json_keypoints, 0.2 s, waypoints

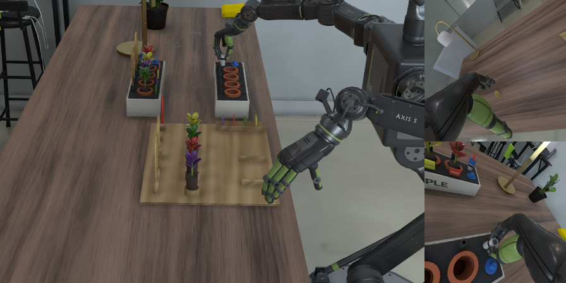R 475 -714 102, 0 2 -100, 77 -64 -1, 9, tips 15 33 124, 24 59 125, 6 56 125, -10 43 56, -22 42 51. L 367 421 259, 0 0 -100, -96 -26 0, 96, tips 15 12 123, 21 -106 124, 4 -106 125, -13 -107 122, -28 -104 102. Base. Camera 576 1563 1008, -3 -87 -49, -100 1 3
{"right": {"points": [475.0, -716.3, 221.8, 464.0, -704.7, 102.0, 486.3, -723.3, 101.6], "thumb": [14.5, 33.4, 124.4], "index": [23.8, 58.9, 125.3], "middle": [6.5, 55.9, 124.9], "ring": [-10.0, 43.0, 56.0], "little": [-21.8, 41.6, 51.2]}, "left": {"points": [366.9, 420.6, 378.6, 311.5, 405.3, 258.3, 423.4, 435.9, 258.8], "thumb": [15.1, 12.0, 123.1], "index": [21.1, -105.7, 124.2], "middle": [4.0, -106.2, 125.3], "ring": [-12.5, -106.9, 121.5], "little": [-28.1, -104.4, 102.2]}, "base": [0.0, 0.0, 0.000]}

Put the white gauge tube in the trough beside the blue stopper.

{"right": {"points": [474.0, -714.9, 217.8, 467.7, -707.4, 97.7, 483.0, -720.2, 97.8], "thumb": [16.9, 44.6, 121.3], "index": [22.1, 50.2, 122.3], "middle": [6.3, 53.2, 123.7], "ring": [-10.2, 43.3, 55.8], "little": [-21.3, 41.2, 51.7]}, "left": {"points": [366.4, 421.1, 378.6, 311.0, 406.1, 258.3, 423.1, 435.7, 258.9]}, "base": [-0.1, 0.1, 0.000]}
